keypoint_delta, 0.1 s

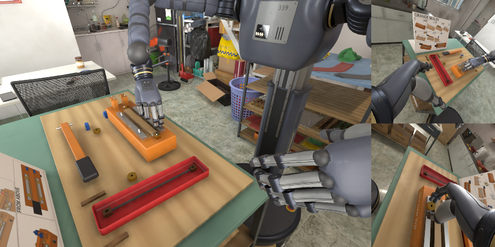R -107 344 560, -1 100 0, 32 0 -95, 28, tips 15 25 125, 23 68 125, 6 68 126, -10 40 66, -22 39 59. L 147 186 214, -19 57 80, 92 -18 34, 96, tips 15 12 123, 21 -106 124, 4 -106 125, -13 -107 122, -28 -104 102. Base. Camera 441, -2 54 84, 100 3 0

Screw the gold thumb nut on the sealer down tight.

R500500500494500503506500498t500499500i500500500m500500500r500500499l501500499 L500500499 B500500500
